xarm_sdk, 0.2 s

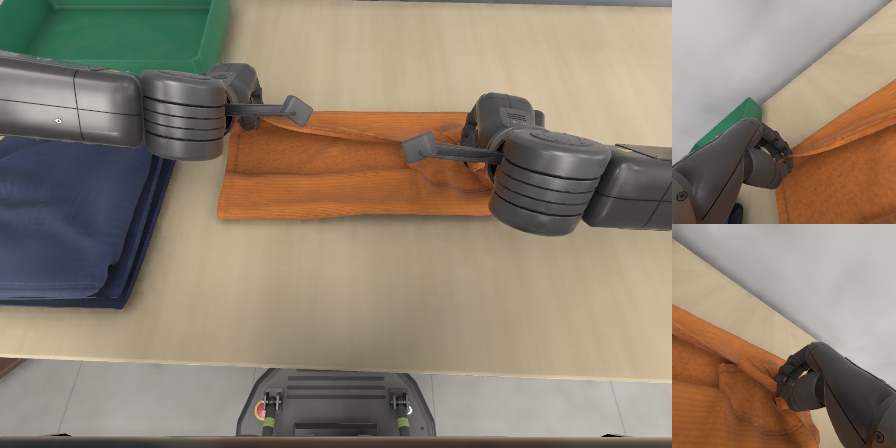R 452 -192 47, 28 -7 -96, 93 -24 29, 0, tips 16 48 121, 22 56 125, 4 56 125, -13 52 122, -28 54 109. L 519 129 31, 23 1 -97, -97 -2 -23, 0, tips 17 -43 122, 22 -59 126, 4 -56 125, -13 -51 122, -28 -53 109. Base. Head 0 54. Camera 150 0 431, 43 0 -90, 0 -100 0
right.set_servo_cartesian([451.9, -192.4, 47.4, 163.0, 0.0, 75.7])
right.set_gripper_position(0)
right.move_thumb(15.7, 47.6, 120.5)
right.move_index(22.3, 56.5, 125.0)
right.move_middle(3.6, 55.7, 124.5)
right.move_ring(-12.5, 51.8, 121.9)
right.move_little(-28.0, 54.0, 109.4)
left.set_servo_cartesian([518.7, 129.0, 30.8, -166.7, 0.2, -88.6])
left.set_gripper_position(0)
left.move_thumb(17.2, -43.4, 122.0)
left.move_index(21.6, -58.7, 125.8)
left.move_middle(4.1, -55.6, 124.8)
left.move_ring(-12.7, -51.3, 121.7)
left.move_little(-28.1, -53.1, 109.5)
base.move(0.0, 0.0, 0.0)
head.move(0.1, 54.5)

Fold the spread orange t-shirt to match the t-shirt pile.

right.set_servo_cartesian([444.5, -192.5, 42.5, 166.4, 0.0, 75.7])
right.move_thumb(16.7, 52.6, 118.5)
right.move_index(20.3, 49.0, 122.5)
right.move_middle(4.6, 53.2, 123.5)
right.move_ring(-12.5, 54.9, 122.0)
right.move_little(-28.0, 57.0, 109.4)
left.set_servo_cartesian([514.4, 128.9, 28.6, -167.7, 0.3, -88.6])
left.move_thumb(16.7, -52.4, 118.0)
left.move_index(20.6, -48.7, 122.3)
left.move_middle(4.1, -53.1, 123.3)
left.move_ring(-12.7, -55.3, 121.7)
left.move_little(-28.1, -56.6, 109.5)
base.move(-0.1, 0.0, 0.0)
head.move(0.1, 54.3)
